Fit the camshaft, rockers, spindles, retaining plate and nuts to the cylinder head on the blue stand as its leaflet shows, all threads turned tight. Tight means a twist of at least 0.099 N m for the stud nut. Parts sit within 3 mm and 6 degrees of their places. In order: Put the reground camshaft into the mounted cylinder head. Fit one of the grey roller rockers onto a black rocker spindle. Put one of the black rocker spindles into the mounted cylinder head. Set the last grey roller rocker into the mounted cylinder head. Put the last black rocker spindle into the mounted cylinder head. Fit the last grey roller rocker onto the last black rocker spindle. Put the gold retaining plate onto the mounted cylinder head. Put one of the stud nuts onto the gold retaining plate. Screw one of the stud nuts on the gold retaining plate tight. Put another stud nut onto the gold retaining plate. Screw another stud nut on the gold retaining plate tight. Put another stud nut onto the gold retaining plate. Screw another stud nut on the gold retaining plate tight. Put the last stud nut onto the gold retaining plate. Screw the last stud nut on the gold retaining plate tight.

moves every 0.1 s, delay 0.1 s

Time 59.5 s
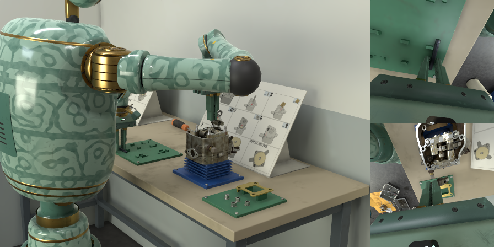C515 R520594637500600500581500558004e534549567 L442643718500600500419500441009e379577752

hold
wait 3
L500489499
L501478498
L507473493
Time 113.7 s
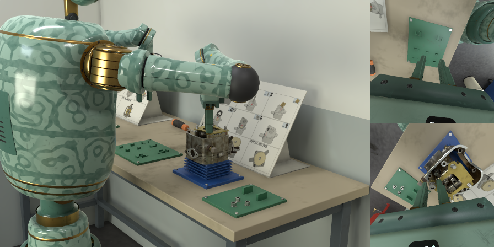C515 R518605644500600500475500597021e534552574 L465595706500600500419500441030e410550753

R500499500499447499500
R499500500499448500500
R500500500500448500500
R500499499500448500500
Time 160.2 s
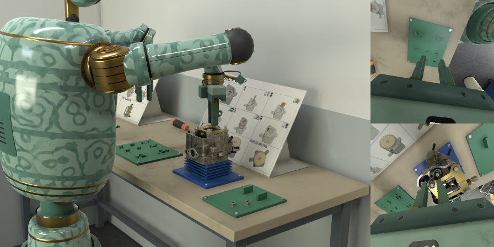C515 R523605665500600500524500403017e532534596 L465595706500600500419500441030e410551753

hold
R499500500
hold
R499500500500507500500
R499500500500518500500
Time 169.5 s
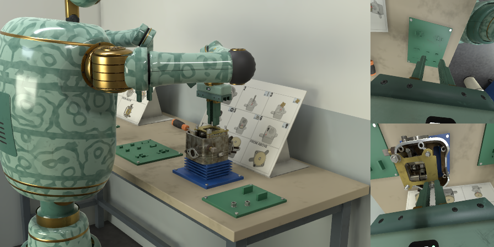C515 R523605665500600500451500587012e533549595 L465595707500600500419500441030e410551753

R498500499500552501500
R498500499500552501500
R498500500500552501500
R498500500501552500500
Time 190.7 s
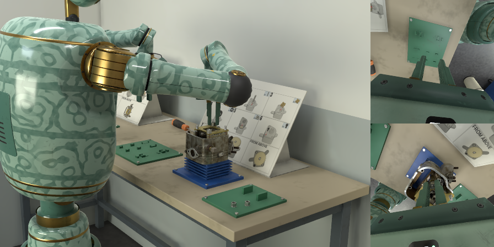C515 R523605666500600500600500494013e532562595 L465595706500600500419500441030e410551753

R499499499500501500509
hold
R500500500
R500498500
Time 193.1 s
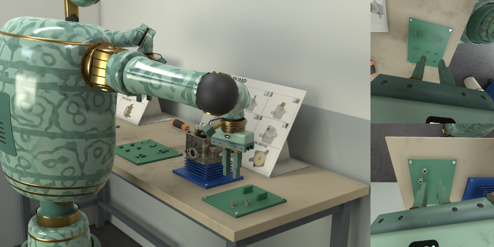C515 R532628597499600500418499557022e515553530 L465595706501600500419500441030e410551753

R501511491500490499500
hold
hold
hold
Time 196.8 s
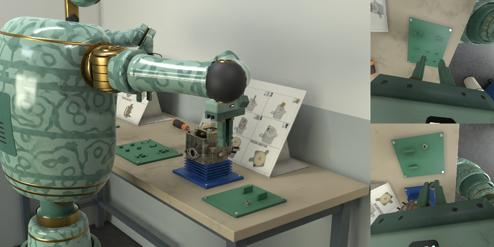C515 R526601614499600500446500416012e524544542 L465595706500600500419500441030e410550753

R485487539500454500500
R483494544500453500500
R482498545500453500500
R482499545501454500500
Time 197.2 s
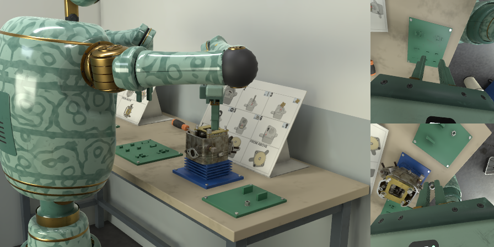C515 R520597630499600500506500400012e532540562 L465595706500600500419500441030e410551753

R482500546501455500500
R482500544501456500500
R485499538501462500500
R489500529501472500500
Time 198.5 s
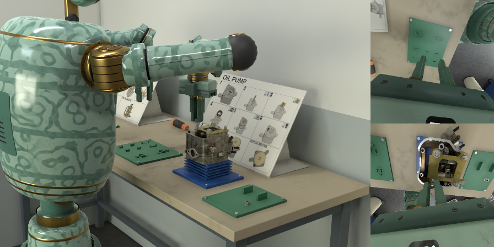C515 R510600656499600500582501443012e534538589 L465595706500600500419500441030e410551753

R500505499500499499500
R500506499
R499505500
R499505500
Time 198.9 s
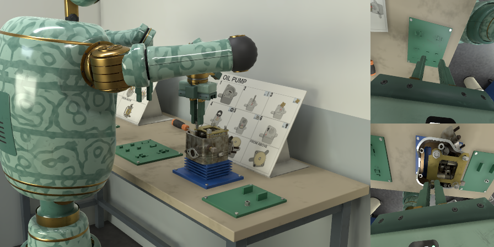C515 R510603656500600500583500444012e534539589 L465595706500600500419500441030e410551753

R500505499
R500505499
R499505499
R500499499
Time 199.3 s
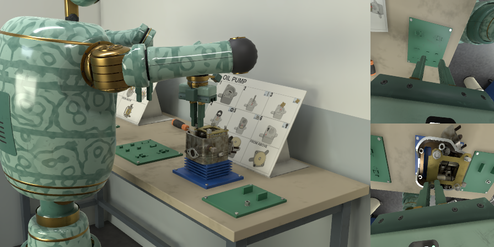C515 R510605656500600500583500444012e534539589 L465595706501600500419500441030e410551753

R499499499
hold
hold
hold
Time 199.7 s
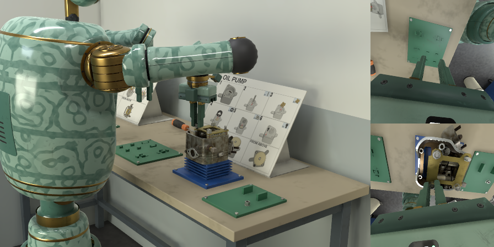C515 R510604656500600500583500444012e534539589 L465595707500600500419500441030e410551753

hold
R499499499500511500500
R499499499500524500500
R499499499500537500500
R499499499500547501500
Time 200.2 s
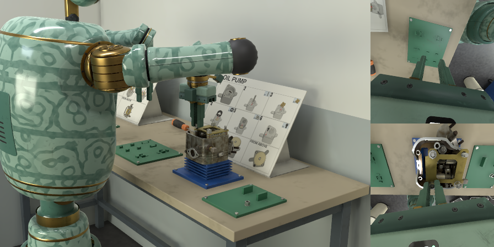C515 R510605656500600500567500426012e534541589 L465595707500600500419500441030e410551753

R499499500500552501500
R499499500500553501500
R499499500501552500500
R499499500501552500500
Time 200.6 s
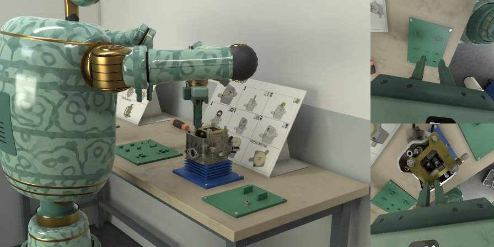C515 R510605656500600499495499400012e534545589 L465595706500600500419500441030e410551753

R499499500501552500500e500516499
R499499500501552501500
R499499501501552501500
R499499501501552500500
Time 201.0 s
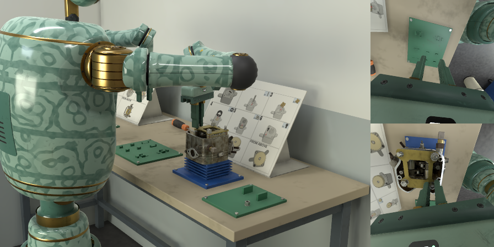C515 R510605656500600499419500442012e534552589 L465595706500600500419500441030e410551753

R499499501501552500500
R499499501501552500500
R499499501501552500500
R499499501501552500500e497518502
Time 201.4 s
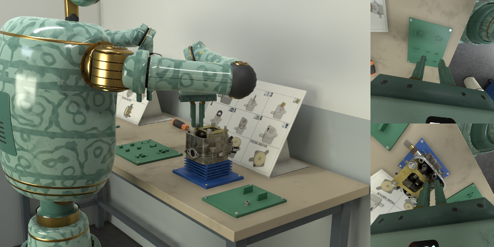C515 R510605656500600499402500517012e533557589 L465595706500600500419500441030e410551753

R499499501501552500500
R500499501501552500500
R500499501501551500500e498508501
R500499501501552500500e500502500
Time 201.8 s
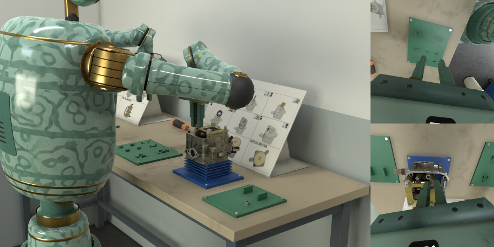C515 R510605656500600499436501577012e532563589 L465595706500600500419500441030e410550753

R500500501501552500500e500500500
R500500501501552500500e500501500
R500500500501551500500e500500500
R500500500500551500500e500499500
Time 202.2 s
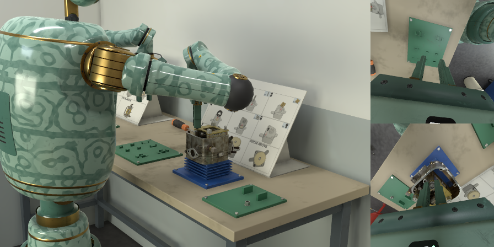C515 R510605656500600500510500600012e532563589 L465595706500600500419500441030e410551753

R500500500500552501500e500500500
R500500500501552501500e500500499
R500500500500551500500e500500500
R500500500500551500500
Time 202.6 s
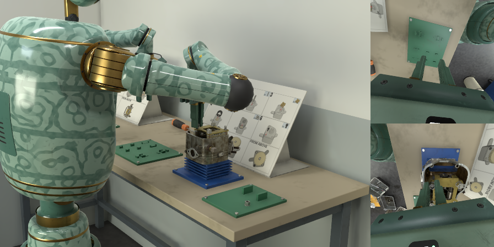C515 R510605656500600500584500555012e532563589 L465595706500600500419500441030e410550753

R500500500500552500500
R500500499500550501500
R499500499501540501500
R499499499500529500500
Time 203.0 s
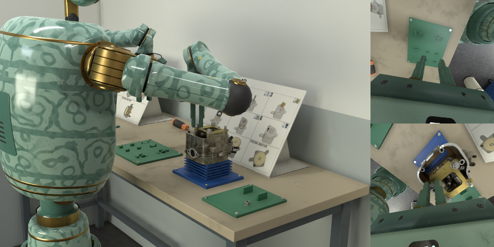C515 R510605656500600500600500492012e531568590 L465595707500600500419500441030e410551753

R499499499500516500500
hold
hold
R499499499500499500510
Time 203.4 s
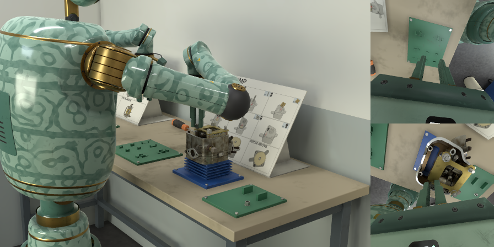C515 R510605656500600500596500471012e531570590 L465595707500600500419500441030e410551753

R499499499500499500509
hold
R500500500500500500500
R500500500500498500500
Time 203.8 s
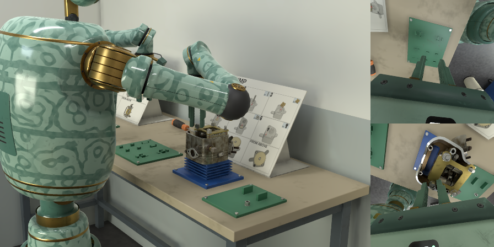C515 R510605656500600500596500472021e531569590 L465595706500600500419500441030e410551753

R499500500500489500500
R499499500500477500500
R500499500500463500500
R500499500500453500500
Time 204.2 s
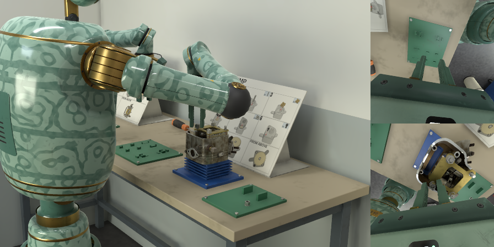C515 R510605656500600500600500497021e531567590 L465595706500600500419500441030e410551753

R500498500500448500500
R500498499500447499500
R500499499500448499500
R499500500500448500500
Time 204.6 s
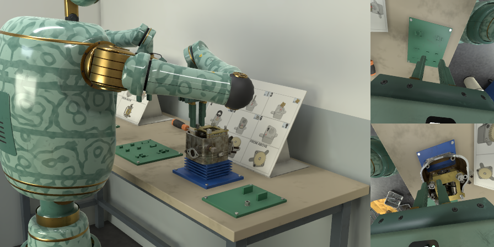C515 R510605656500600500573500569021e533559589 L465595706500600500419500441030e410551753

R499500500500448500500
R500499500500448499500
R500499499500447499500
R500499499500448500500
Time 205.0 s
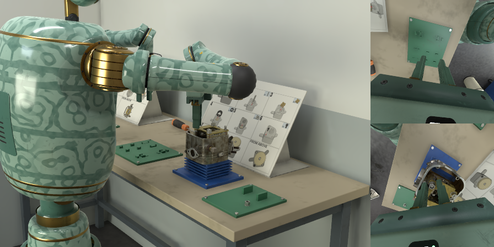C515 R510605656500600500501500600021e534553589 L465595706500600500419500441030e410551753

R500499500500448500500
R500499500500448500500
R499499500500447499500
R500500500500447499500
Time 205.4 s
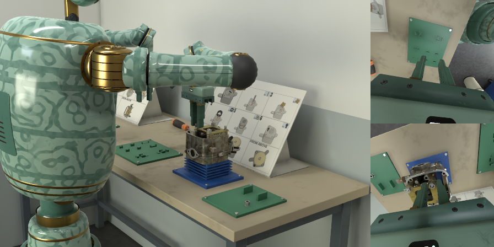C515 R510605656500600500429500570021e534547589 L465595706500600500419500441030e410551753

R500500500500448500500
R500499499500447500500
R499499499500448500500
R499499499499447500500
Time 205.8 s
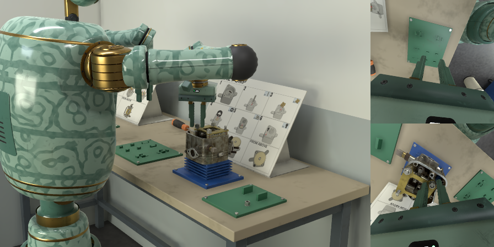C515 R510605656500600500400500497021e534542589 L465595706500600500419500441030e410551753

R500499500499447499500
R500499500500447499500
R499500500500448500500
R499500500500448500500
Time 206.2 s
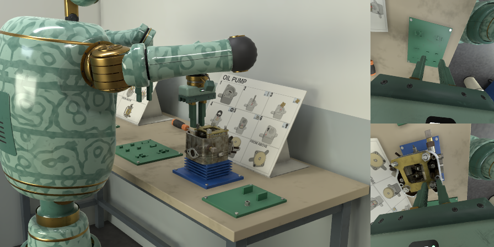C515 R510605656500600500433500426021e533537590 L465595706500600500419500441030e410551753

R500499500500448500500
R500499500499449500500
R500499499499459500500
R500500499500471500500
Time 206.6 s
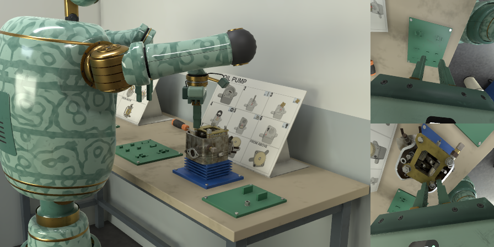C515 R510605656500600500504500400021e533533590 L465595706500600500419500441030e410551753

R500500500500485500500
R499499500500495500500
hold
R500500499500500500479
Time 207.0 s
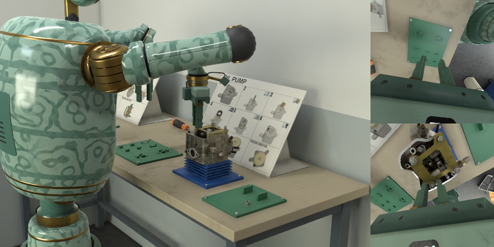C515 R510604656500600500524500403021e533532590 L465595706500600500419500441030e410551753

R500500499
hold
hold
R500500500500502500500
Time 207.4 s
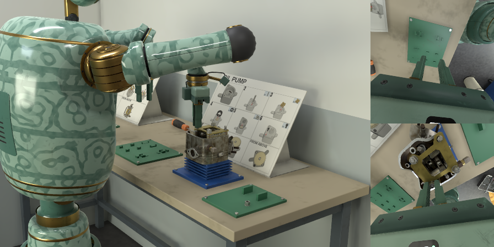C515 R510604656500600500524500403012e533532590 L465595706500600500419500441030e410551753

R500500500500512500500
R500500500500523500500
R500500500500537500500
R500500500501547500500
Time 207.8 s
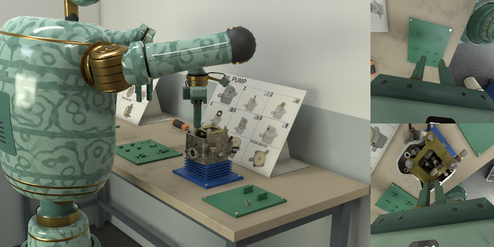C515 R510604656500600500489500401012e533534590 L465595706500600500419500441030e410551753

R500500500501551500500
R500500500500552500500
R500500500501553500500
R500500500501552500500
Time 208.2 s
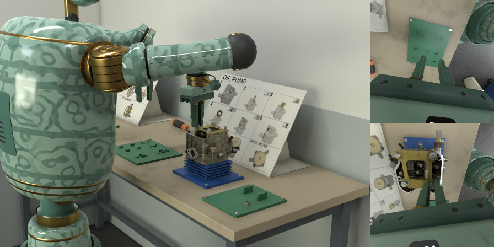C515 R510605656500600500421500438012e534538589 L465595706500600500419500441030e410551753

R500500500501552500500
R500500500501552500500e501515499
R499500500500552500500
R499500500501553500500
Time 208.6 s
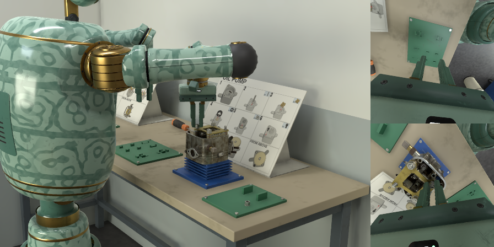C515 R510605656500600500403500523012e534544589 L465595706500600500419500441030e410551753

R499500500501553500500
R499500500501552501500
R499500500500553501500
R499500500500552501500
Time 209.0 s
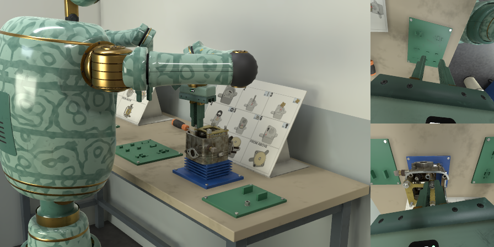C515 R510605656500600500441500581012e534549589 L465595706500600500419500441030e410551753

R499500500501553500500
R499500500501553500500
R499500500500553501500
R499500500500552501500
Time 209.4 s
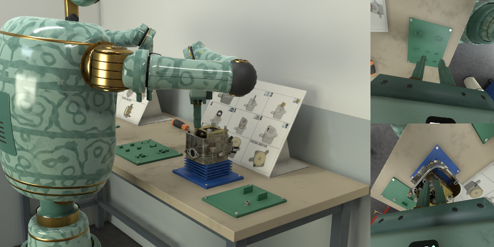C515 R510605656500600500518500598012e534555589 L465595706500600500419500441030e410551753

R499500500501552501500
R499500500501552500500
R499500500500552500500
R499500500500552501500
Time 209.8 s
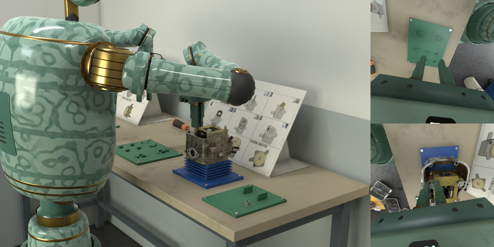C515 R510605656501600499588500547012e533561589 L465595706500600500419500441030e410551753

R499500500501552501500
R499500500501550501500
R499500500501541500500
R499500500500529500500
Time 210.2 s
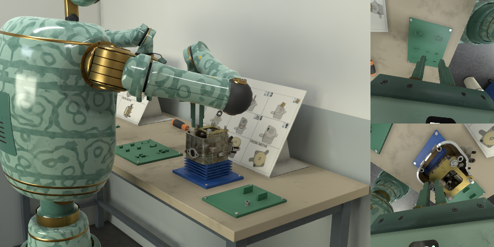C515 R510605656501600500599499486012e531567590 L465595706500600500419500441030e410551753

R499500500500516501500
hold
hold
hold
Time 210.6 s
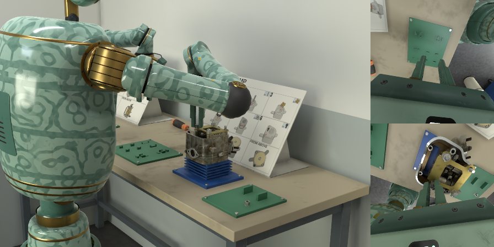C515 R510605656500600500596500472012e531568590 L465595706500600500419500441030e410551753

hold
R499500500500500500510
R499500500500500500509
hold
R500499500
R500499500500494500500
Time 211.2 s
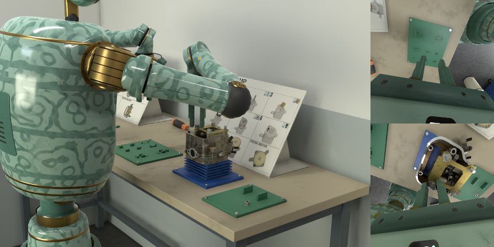C515 R510605656500600500596500472021e531568590 L465595706500600500419500441030e410551753

R500499500500483500500
R500500500500470500500
R500499500500457500500
R500499499500450499500
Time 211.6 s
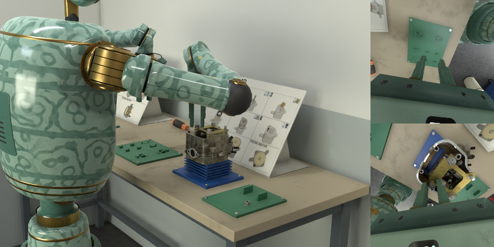C515 R510605656500600499600500506021e532564590 L465595706500600500419500441030e410551753

R500499499500448499500
R499500500500448500500
R499500500500448500500
R500499500500448500500e502489499
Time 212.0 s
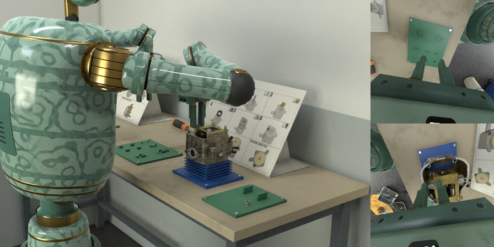C515 R510605656500600500565500576021e533557589 L465595706500600500419500441030e410551753

R500499499500448500500
R500500499500447499500
R500499500500447499500
R499499500500447500500
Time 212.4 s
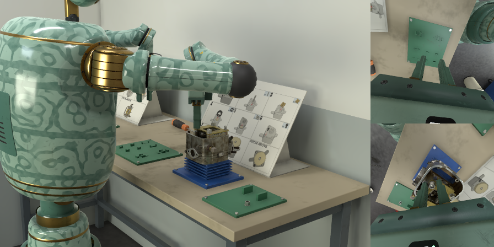C515 R510605656500600500490500599021e534552589 L465595706500600500419500441030e410551753

R499499500500448500500
R500499499500448500500
R500499499500448500500
R500499500500448499500
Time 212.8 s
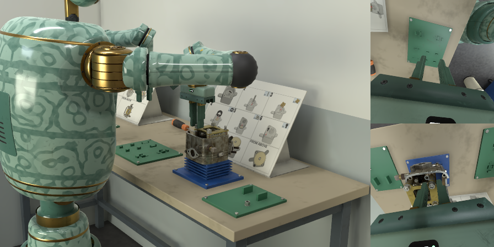C515 R510605656500600500422500562021e534546589 L465595706500600500419500441030e410551753

R500499500500447499500
R499500500500448500500
R499500500499447500500
R500499499499448500500
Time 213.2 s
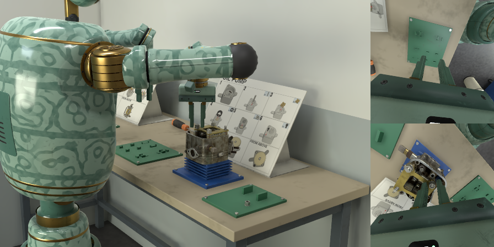C515 R510605656500600500401500486021e534541589 L465595706500600500419500441030e410551753

R500499500500447500500
R500500500500447500500
R500500499500448500500
R500499500500448500500
